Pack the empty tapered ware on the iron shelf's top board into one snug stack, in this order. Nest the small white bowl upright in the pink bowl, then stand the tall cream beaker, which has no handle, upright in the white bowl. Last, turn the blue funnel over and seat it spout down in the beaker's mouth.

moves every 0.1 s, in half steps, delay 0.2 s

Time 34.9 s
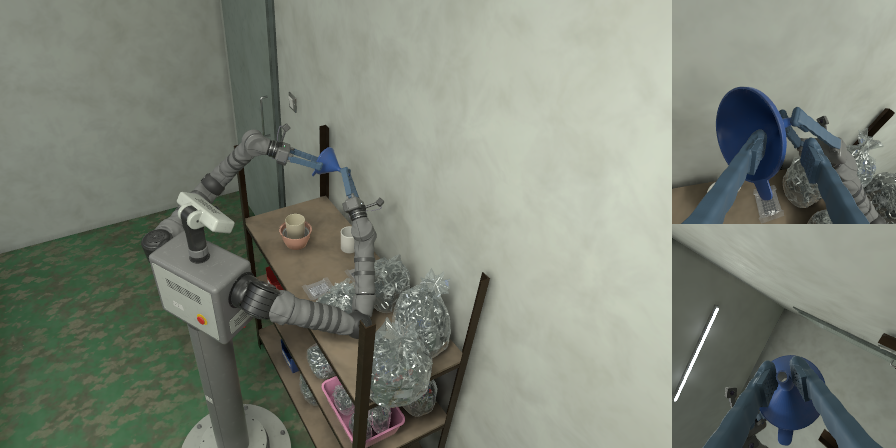C538 R511762673473443577535569563015e523853558 L489757674595532497503481402040e376798699

L501500501500500500460
L500500500
hold
hold
hold
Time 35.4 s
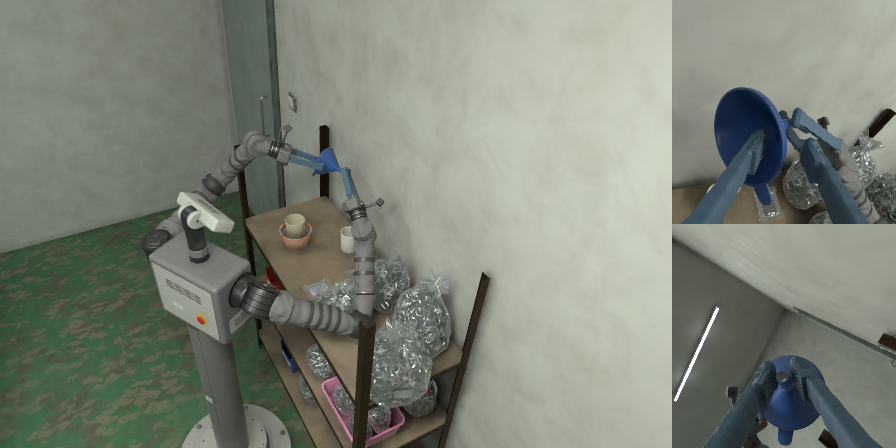C538 R511762673473443577535569563015e523853559 L490758674595532497503481402040e377799699

hold
hold
hold
R500500500500500500531
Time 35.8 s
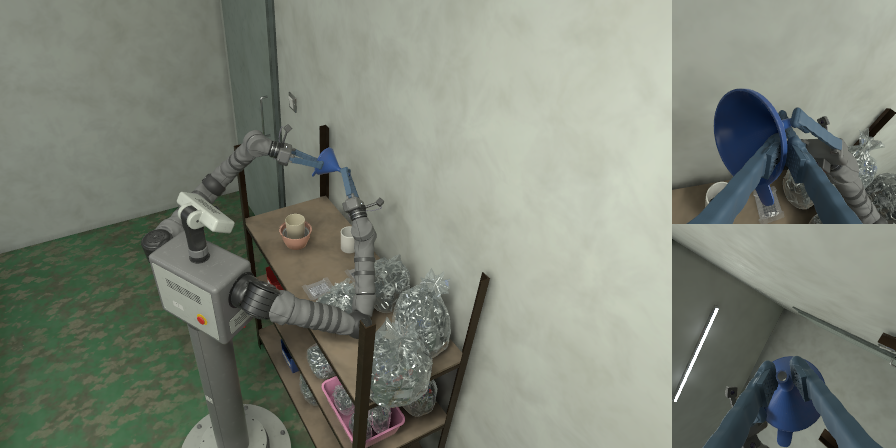C538 R511762673473443578535569563015e523852558 L490758674595532497503482402003e377798699

hold
hold
hold
hold
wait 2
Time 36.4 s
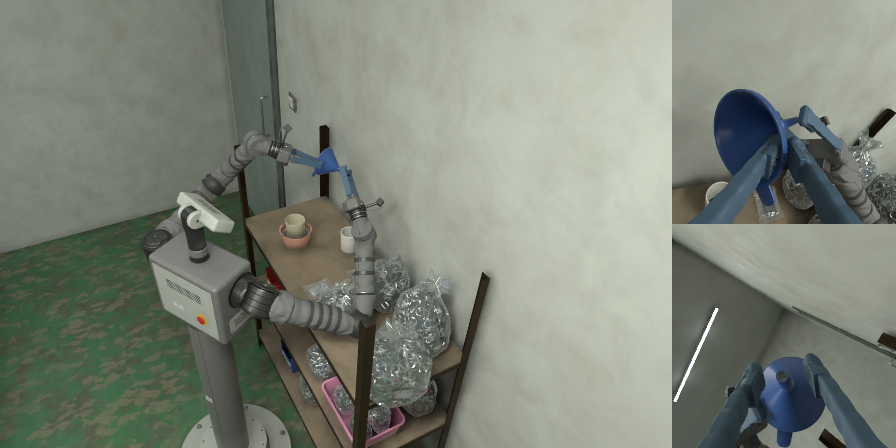C538 R511762673473443578535569563047e524852558 L490758674595532497503481402002e377798699

hold
L490498507
L479496516
L460494530501500501500e471506513
L446498539503500503500
L436508544507502507500
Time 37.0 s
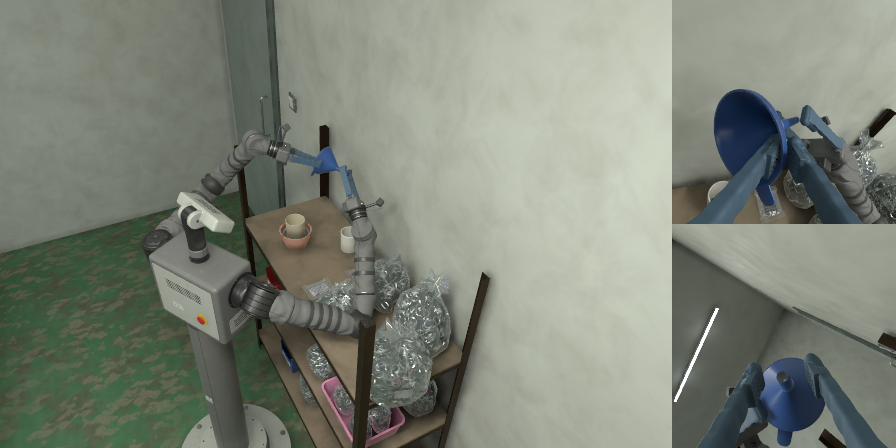C538 R511762673473443578535569563047e523852558 L488757676595532497503481402002e376799699

L433522544514506511500
L440544536523510519500
L448562531529512525500
L455576523534512531500
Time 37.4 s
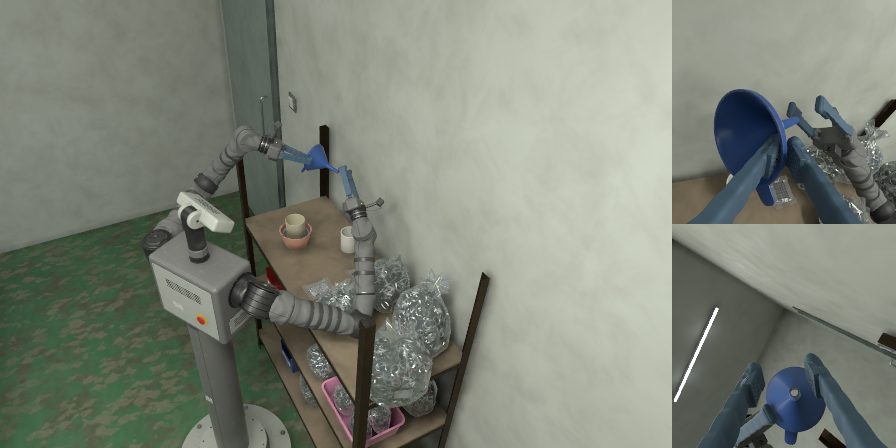C538 R511762673473443578535569563047e523852558 L478759682593536497502486401002e368799702

L458582521537512530500
L458584518539514532500
L459584519536514532500
L459584519536514532500
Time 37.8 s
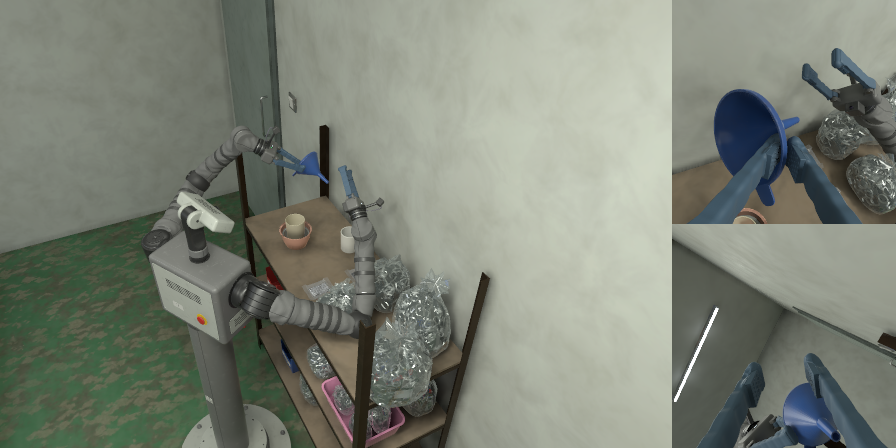C538 R511762673473443578535569563047e523852558 L471771686586550499496505400002e359798704

L459586519537514533500e469486503
L459584519539514532500
L459584519539514532500
L459584519537514533500
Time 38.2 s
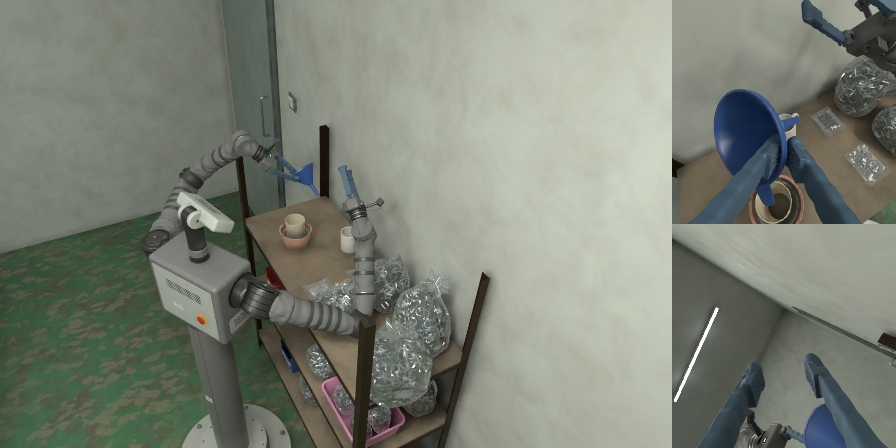C538 R511762673473443578535569563047e523852558 L464785689577564505486524404002e353795705

L458584521537514533500
L458582521536514532500
L459582519536512532500
L461584518537512530500
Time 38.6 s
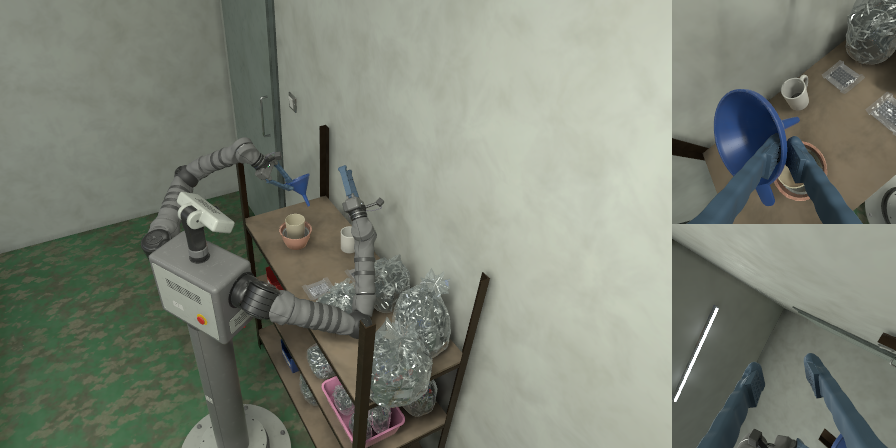C538 R511762673473443578535569563047e523852558 L458798692565575514473540413002e348793705

L465584516539514532500
L472590509537514530500
L483592503534514531500
L496596493533512529500
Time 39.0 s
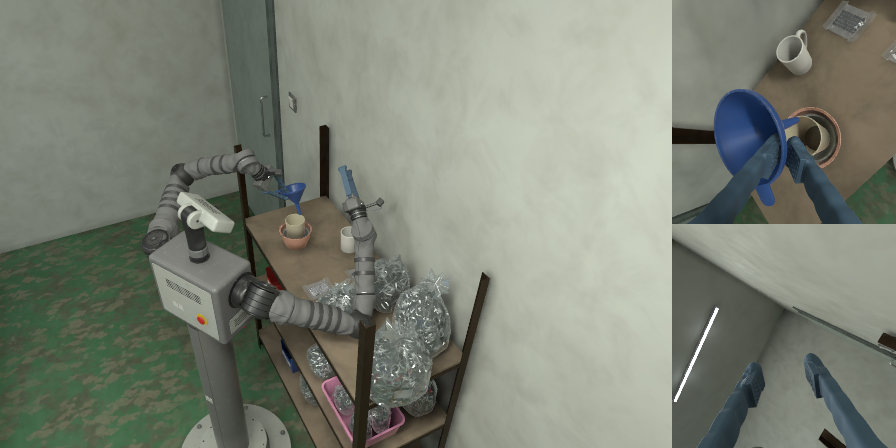C538 R511762673473443578535569563047e523852558 L452812695553581526459551425002e345791705

L507590487530510526500
L511574486524508521500
L510554487517506514500
hold
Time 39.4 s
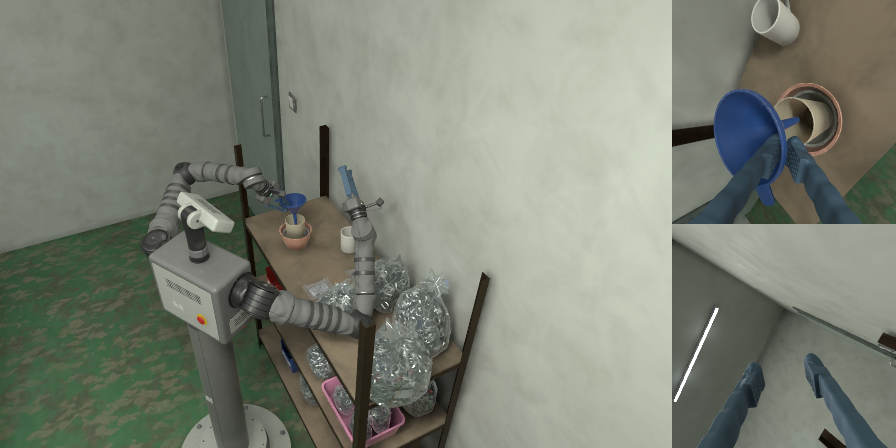C538 R511762673473443578535569563047e523852558 L451827694542582538445556438002e348789704

L501514496
hold
hold
hold
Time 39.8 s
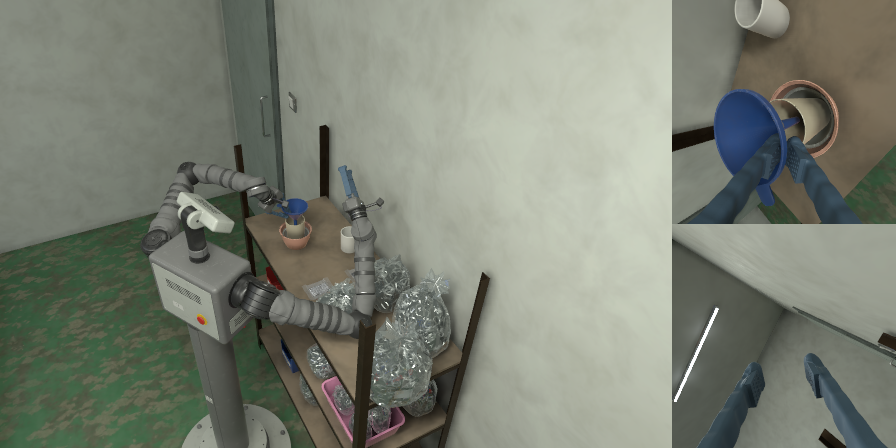C538 R511762673473443578535569563047e523852558 L452832693539582542442557442002e352788703

hold
L500508500e503512503
L500518500
L500534500501500501500
L500542503
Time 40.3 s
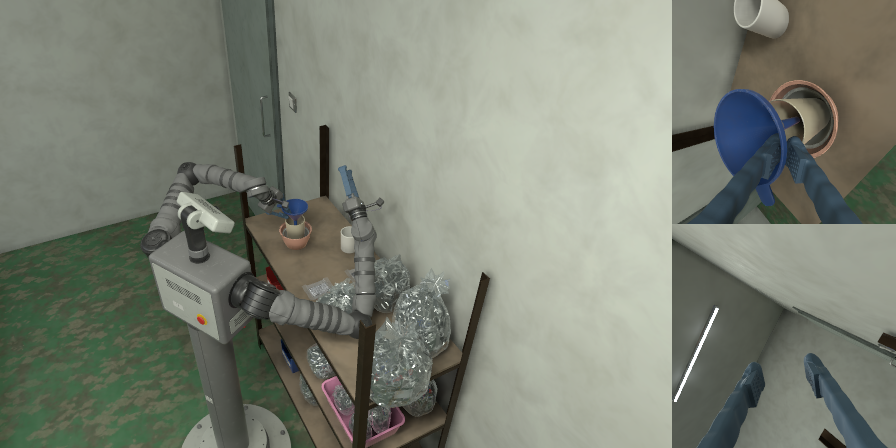C538 R511762673473443578535569563047e523852558 L452833693539582542442557442002e352788703

L499546501
L499544501
L500534500
L500524500
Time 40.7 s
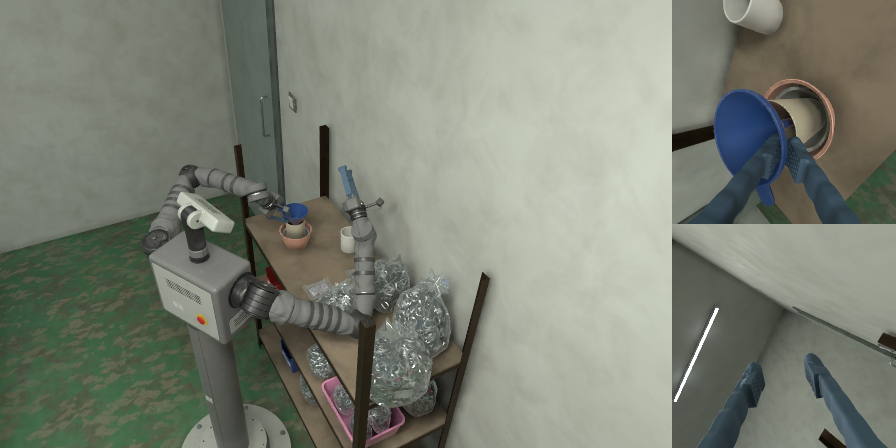C538 R511762673473443578535569563047e523852558 L452839693539582542441557443002e353792704

hold
hold
hold
hold
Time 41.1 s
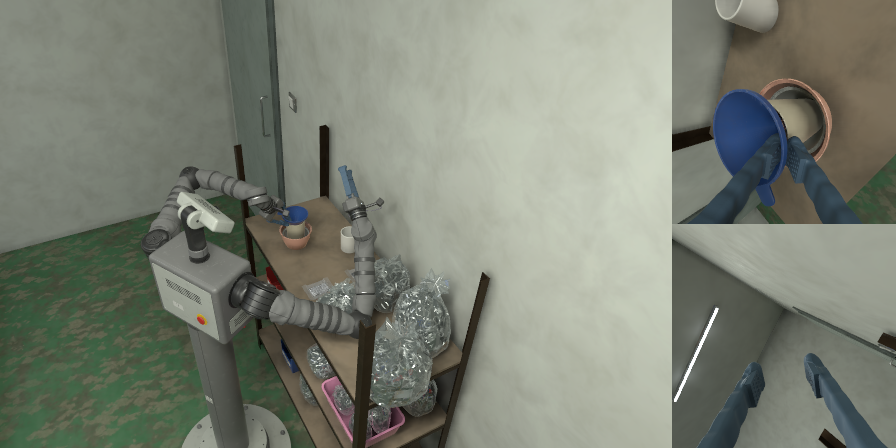C538 R511762673473443578535569563047e523852558 L452843693539582542442558443002e353795705

L500502500500500500520
hold
hold
hold
hold
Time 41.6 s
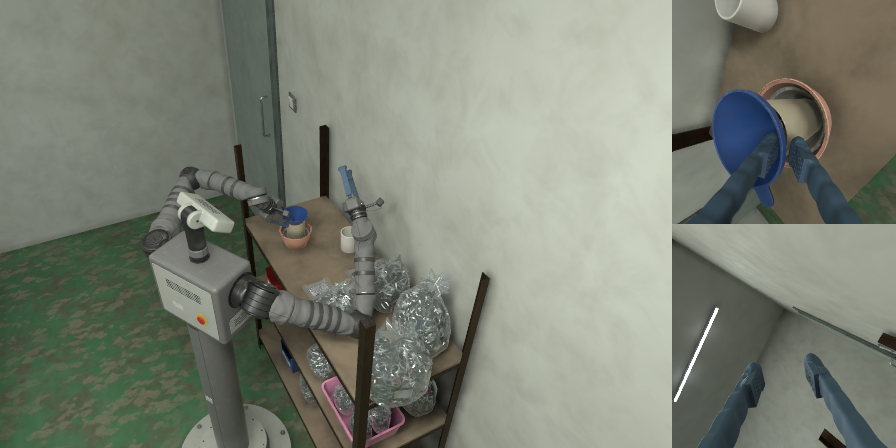C538 R511762673473443578535569563047e523852558 L452843693539582542442558443023e353795705

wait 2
L499498499
L496492496
L491482492
L484468485
L473452479
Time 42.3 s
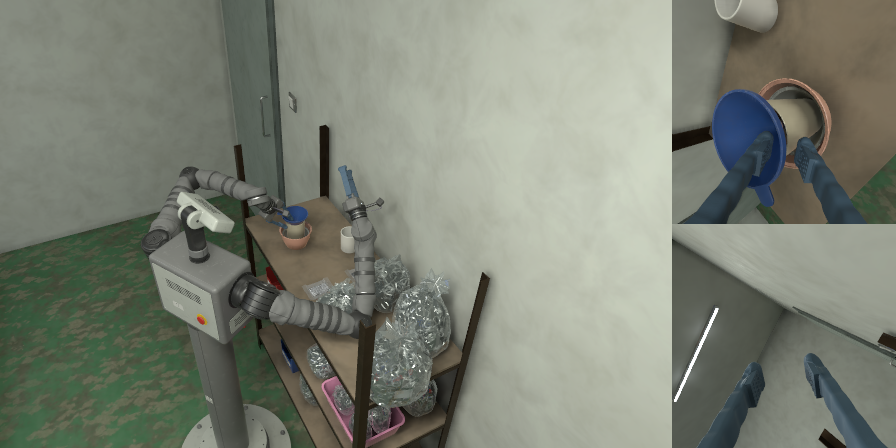C538 R511762673473443578535569563047e523852558 L452843693539582542442558443026e353795705

L457438475
L442424477
L432420479499500501540
L428422483499500501540
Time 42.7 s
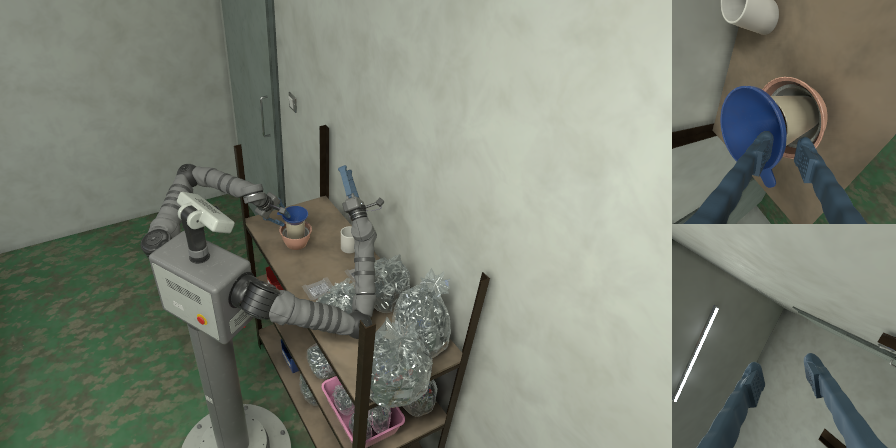C538 R511762673473443578535569563047e523852558 L448836690539582542442558443026e350790704

L433434488499500501540
L446450492501500501540
L463468495500500500540
L482484496499500501530
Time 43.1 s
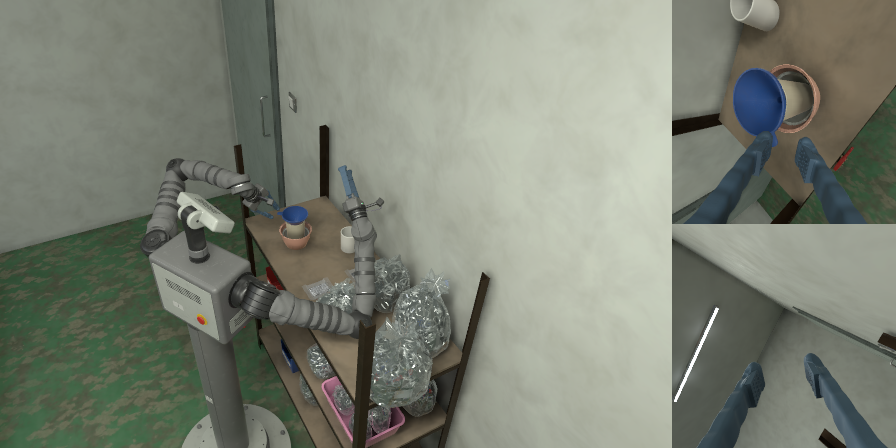C538 R511762673473443578535569563047e523853558 L437824687539582542442558443035e341783703

hold
hold
hold
L500500500
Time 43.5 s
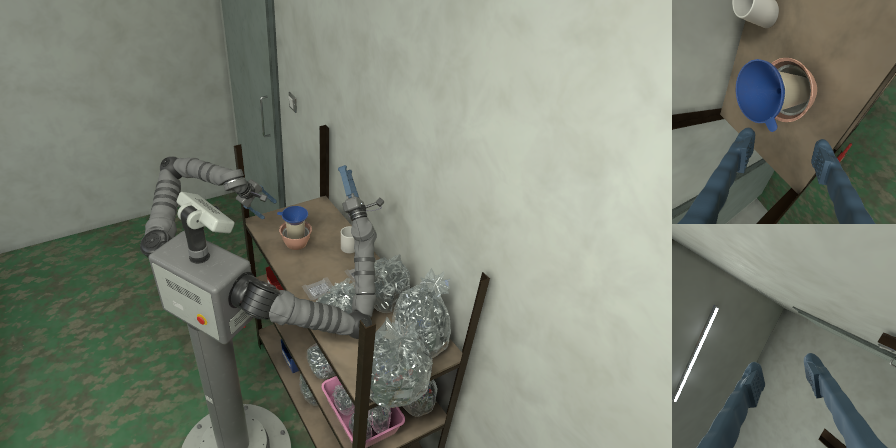C538 R511762673473443578535569563047e523852558 L432820687539582542441557443068e336781702

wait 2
E492500
E469498
E436496
E402494
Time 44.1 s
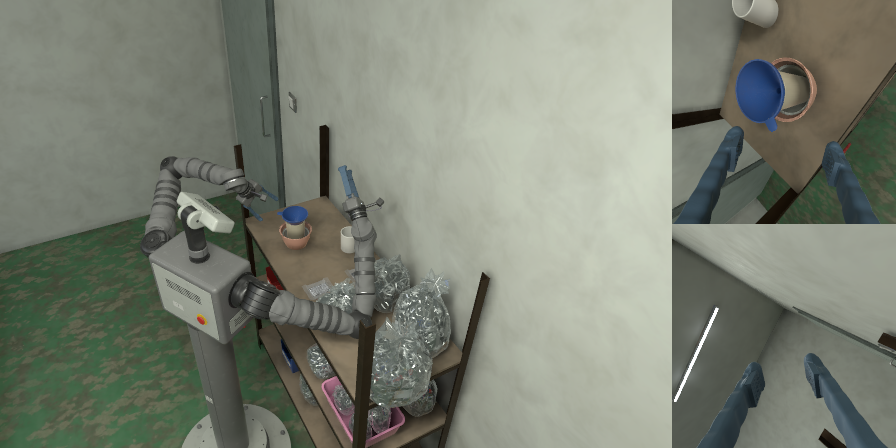C538 R511762673473443578535569563047e523852558 L432820687539582542441557443091e337781702

E378493
E369492
E378493
L500500500502500501500 E403494
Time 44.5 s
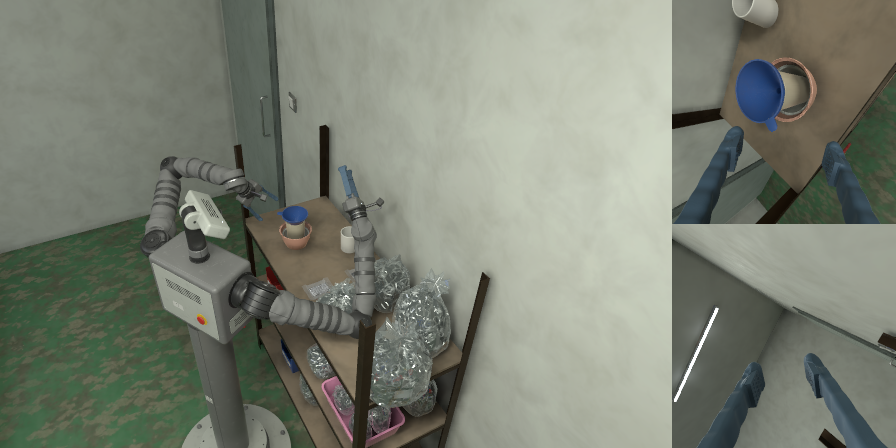C538 R511762673473443578535569563047e523852558 L432820687539582542441557443091e337781702

E439496
hold
hold
hold
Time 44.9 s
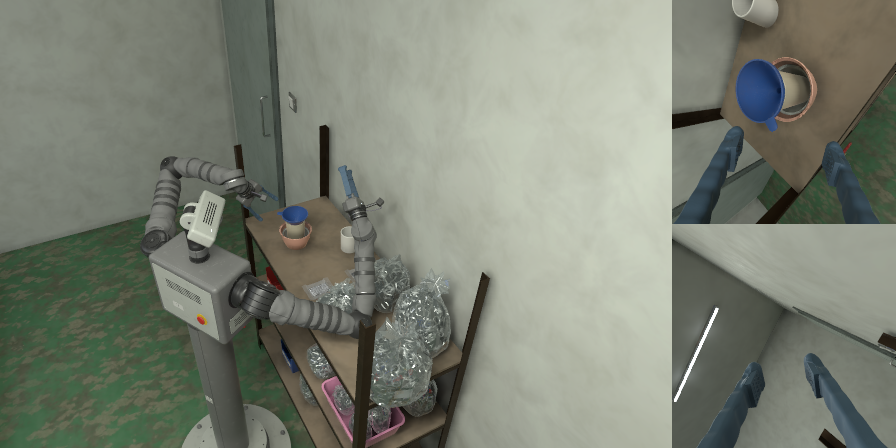C538 R511762673473443578535569563047e523852558 L432820687539582542441557443091e337781702

hold
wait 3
R498494498502498500500
R493480490504496500500
R485458481508492500500
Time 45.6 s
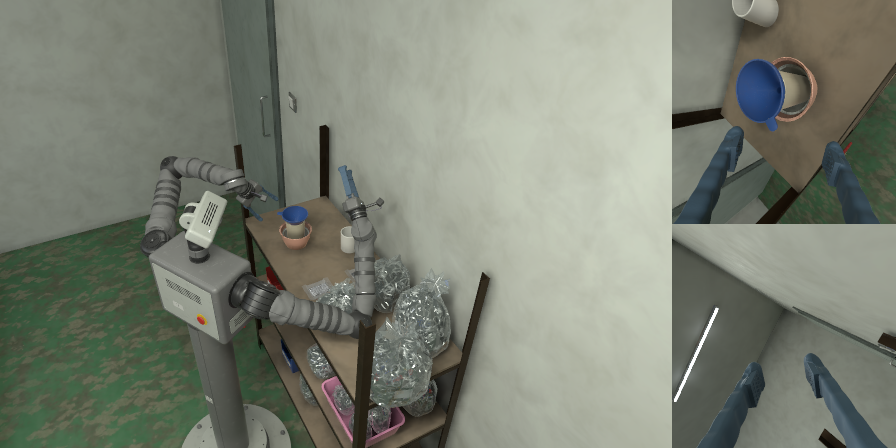C538 R511762673473443578535569563047e523852558 L432820687539582542441557443091e337780702

R476430465510488497500e513472509
R465404448514482495500e519456511
R456378428518476495500e523440509
R445356405524470493500e525432513
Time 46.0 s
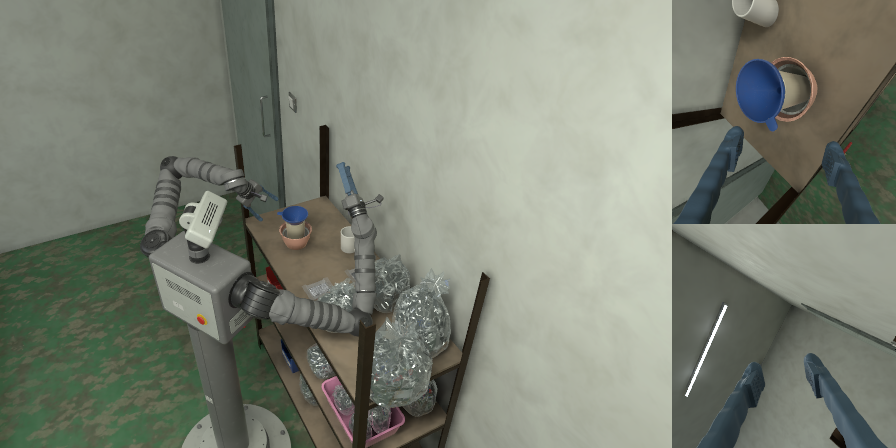C538 R509755670469440574532566567047e524851560 L432820687539582542441557443091e337780702

R433338380530464492500e525422513
R422324350534460490500e525414513
R414316319539456488500e523406509
R406314287543452486500e520400503
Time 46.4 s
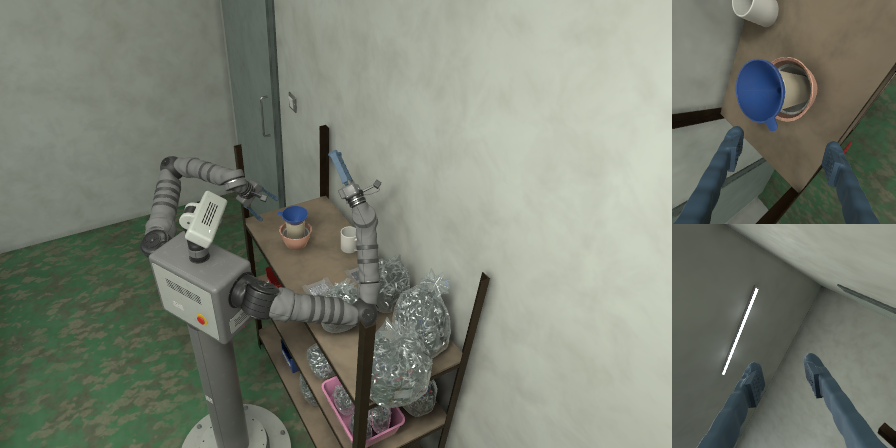C538 R500732654455433559523556580047e528841561 L432820687539582542441557443091e337780702

R402320257547448483500e518394497
R401334227549446483500e513392489
R403352203553444481500e507392484
R408374183555442483500e503394476
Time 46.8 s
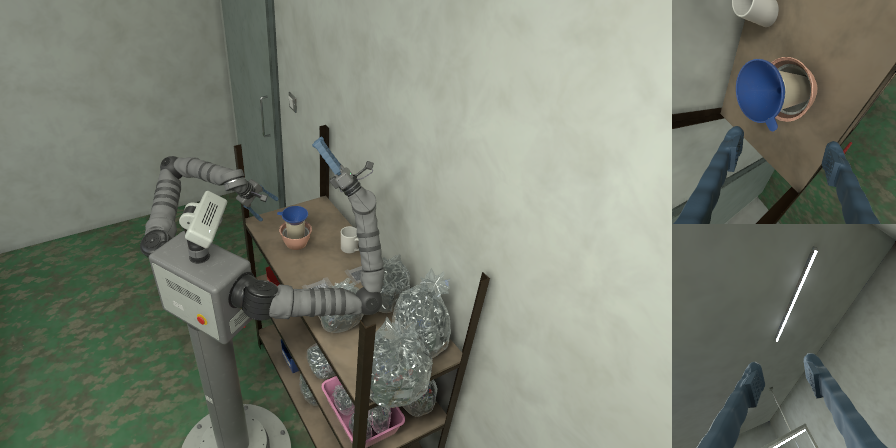C538 R485702620438427529503534594047e531825561 L432820687539582542441557443091e337780702

R420400172555440483500e498398470
R431426169553440483500e494404464
R446452175551440485500e490410463
R459476188549442485500e488418461
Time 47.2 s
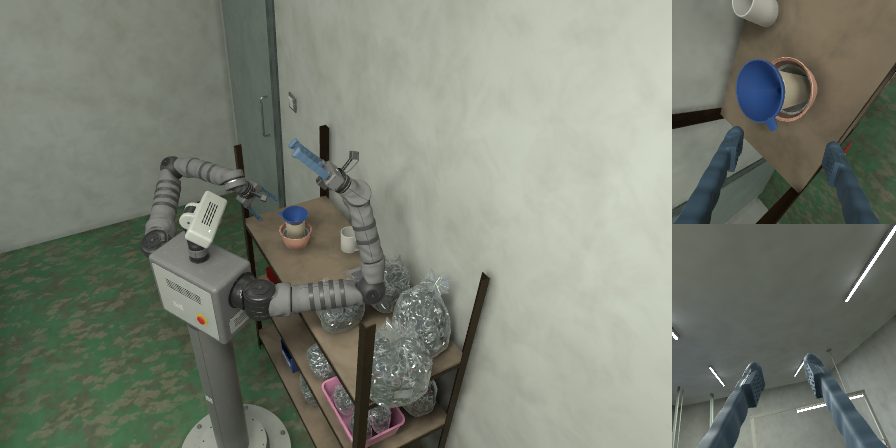C538 R470682570428432486475507596047e532807557 L432820687539582542441557443091e337780702

R472496207545444487500e486428459
R483510235541448488500e486436459
R495522264535450490500e484446461
R501526298532456490500e486454465
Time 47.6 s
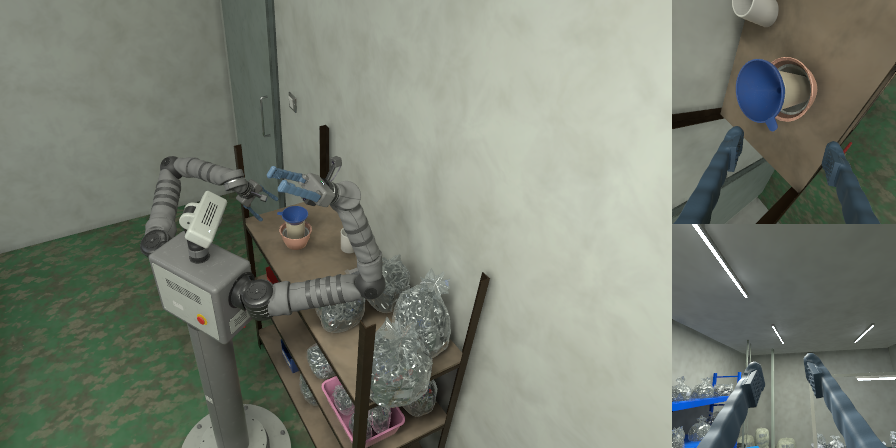C538 R463678520433447448446487583047e531793550 L432820687539582542441557443091e337780702

R507528333526462493500e486464471
R509526369520468495500e489472475
R509520403514476495500e491480482
R507514440508484498500e493486488
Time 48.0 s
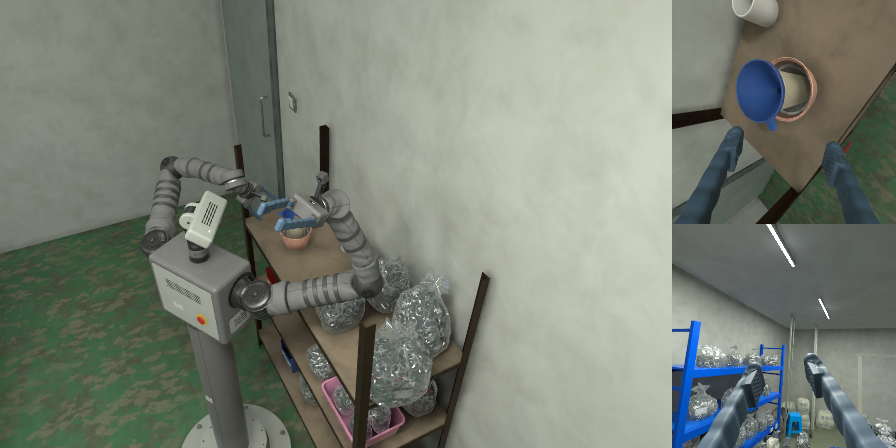C538 R463682488445462426427477565047e528785543 L432820687539582542441557443091e337781702

R502508468
R501504488502496500500
hold
hold
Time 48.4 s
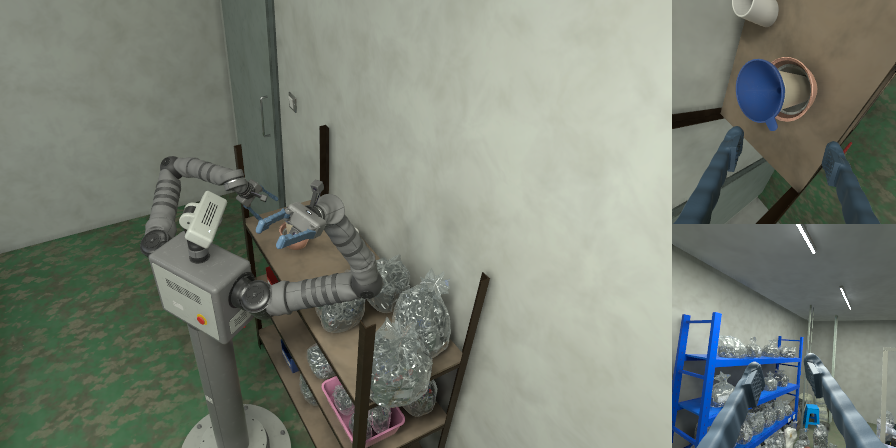C538 R464684477452466419422476557047e527783540 L432820687539582542441557443091e337780702

hold
R506504492502498500500
R516518471510494497500
R537542438524486497500
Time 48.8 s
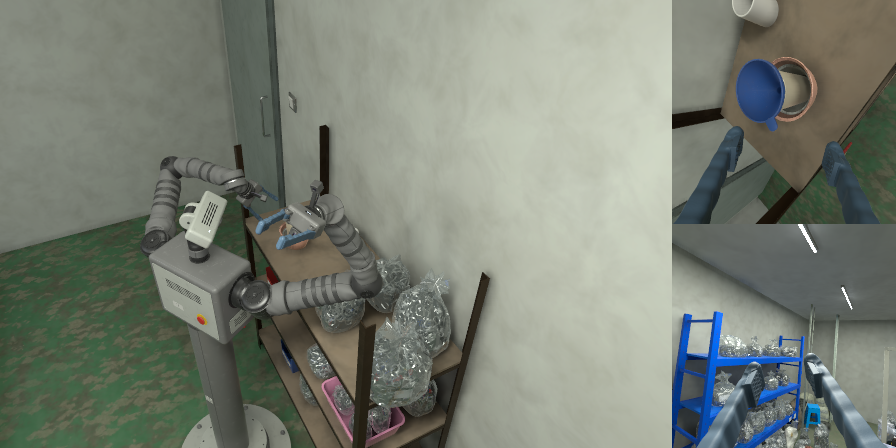C538 R464684477452466419421475557047e527782540 L432820687539582542441557443091e337780702

R563576402538478494500
R593612373554470491500
R626650359567464488500
R663686365579456486500
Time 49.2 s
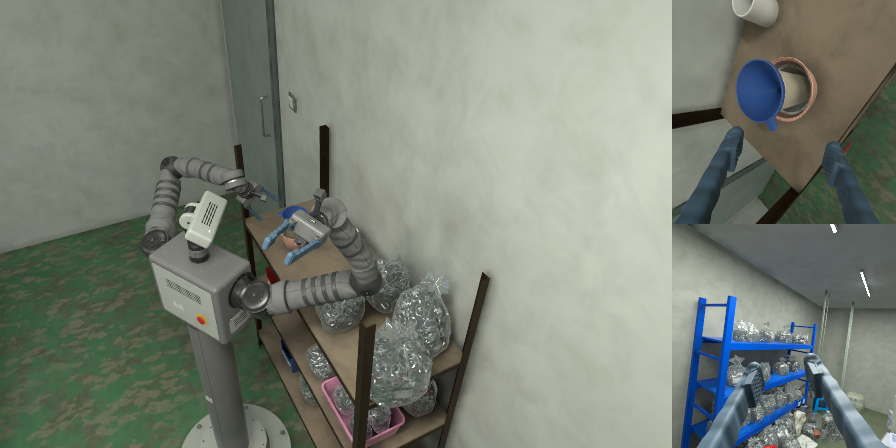C538 R470691467458479412417470547047e527782542 L432820687539582542441557443091e337780702

R694720389589452485500
R724744427597450485500
R743756478601448486500e489470551
R750754536604450488500e487470551
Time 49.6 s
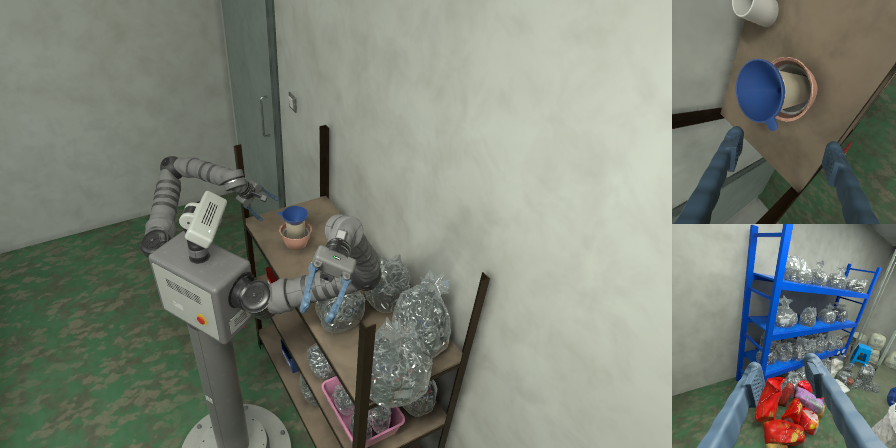C538 R495721445479521404407464512047e526779546 L432820687539582542441557443091e337780702

R745742588602452492500e485472551
R730718633596456495500e483470551
R704688665590460499500e483472547
R674654681580464500500e484474543
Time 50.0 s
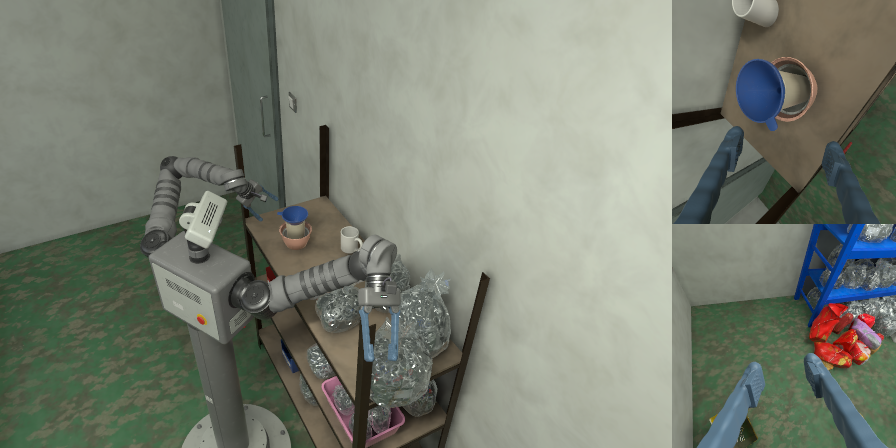C538 R535761450504569428408474470047e525776554 L432820687539582542441557443091e337780702

R640622678568470502500e484478537
R607590658556474503500e486482531
R577562628542482504500
R547538588530488502500
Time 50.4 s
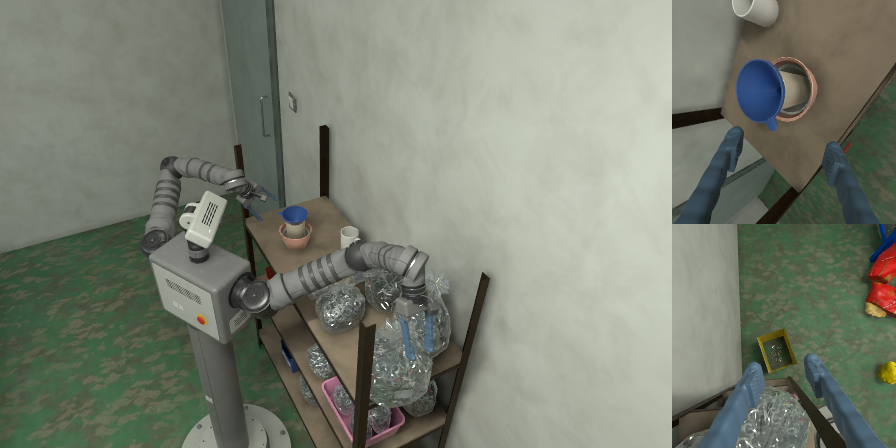C538 R562786477514592464416492447047e523773561 L432820687539582542441557443091e337780702

R525520549
R509508522508496500500
hold
hold
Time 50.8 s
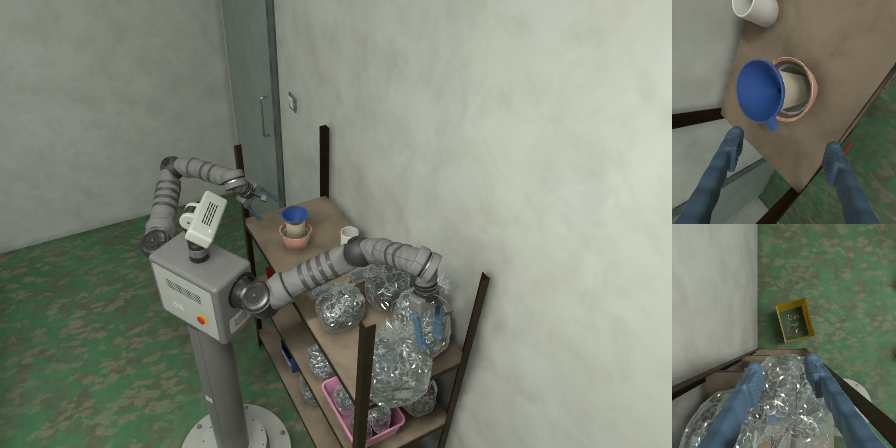C538 R570793491514597480420499440047e522771564 L432820687539582542441557443091e337780702

R500500500
hold
R500502498
R502516492502502504500
R503546482507502510500e507508476
R506586470513504515500e512512457
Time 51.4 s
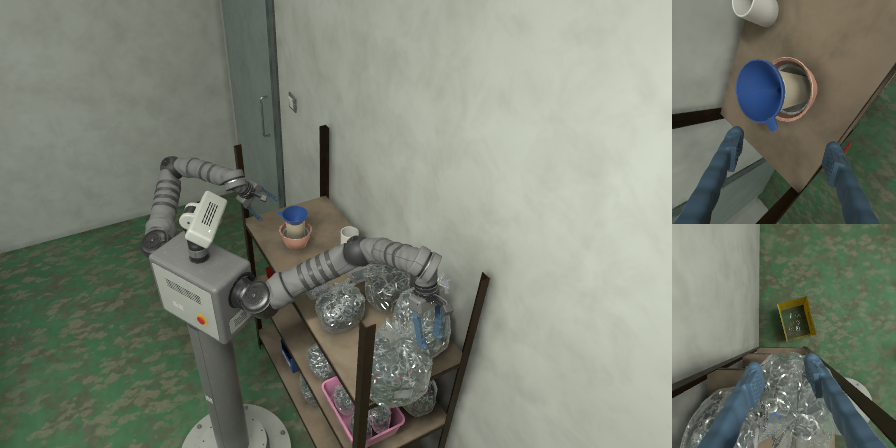C538 R570793491515597481420500440047e521771565 L432820687539582542441557443091e337780702

R510628459519504521500e515518441
R512662457526504527500e518526425
R512686461528504528500e519534413
R513698473530502526500e517540407
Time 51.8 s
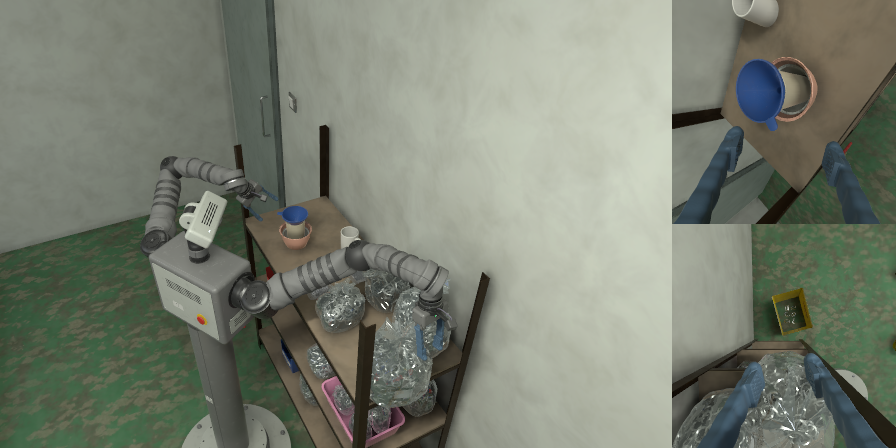C538 R571804487507599486419497441047e523773559 L432820687539582542441557443091e337780702

R513698487531500522500e515544409
R516686503531498516500e511546413
R517666513527498511500e508544423
R519636521522498507500e505538438
